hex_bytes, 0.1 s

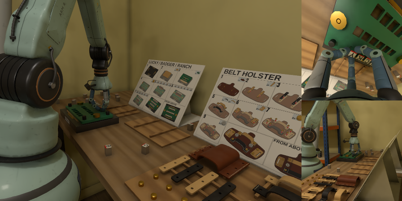R -219 274 833, -2 100 2, -61 -3 79, 15, tips 0 -13 145, 15 8 146, -15 8 146. Base. Camera 337, 1 27 96, 100 -3 0

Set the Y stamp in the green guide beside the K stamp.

800800800800800800FCA8007DB80D85781C8187BF82781A800800800
